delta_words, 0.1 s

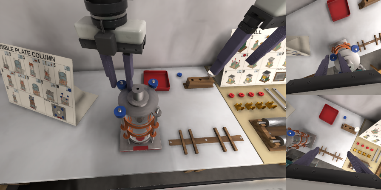R 255 205 276, -5 99 13, 94 0 33, 120. L -62 253 247, -1 100 0, 98 1 -19, 37. Base. Head -4 51. Camera 522, 0 78 63, 100 0 0

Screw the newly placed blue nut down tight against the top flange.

R right 0 L right 0 close 22 B500500500
